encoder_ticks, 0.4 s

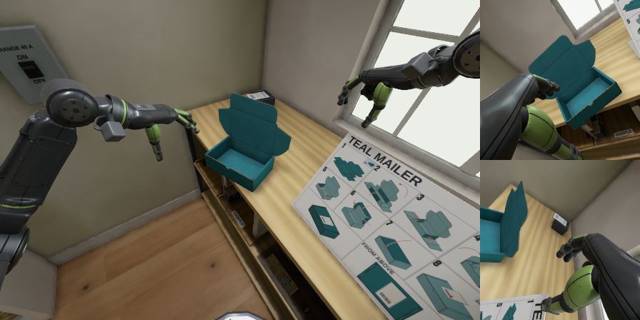R joints 119 71 -98 105 91 -60 19, 518 -308 1199, 18 8 -98, 93 31 20, 70, tips 15 4 126, 23 89 125, 6 90 125, -9 40 67, -21 39 60. L joints 55 43 -29 111 75 -78 1, 500 144 1126, 17 -20 -97, -64 72 -26, 96, tips 15 12 123, 21 -106 124, 4 -106 125, -12 -107 122, -27 -101 104. Torso joints 467. Base. Camera 105 -4 1440, 72 -3 -70, -4 -100 0
3402,2859,935,3240,3080,1368,2259,70,15,4,126,23,89,125,6,90,125,-9,40,67,-21,39,60,2677,2538,1715,3315,2896,1163,2057,96,15,12,123,21,-106,124,4,-106,125,-12,-107,122,-27,-101,104,467,0,0,2048

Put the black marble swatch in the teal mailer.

3458,2911,919,3263,2985,1241,2407,53,15,12,125,23,82,125,6,83,125,-10,40,65,-21,39,59,2678,2537,1715,3315,2896,1163,2057,96,15,12,123,21,-106,124,4,-106,125,-12,-107,122,-28,-104,102,467,0,0,2048
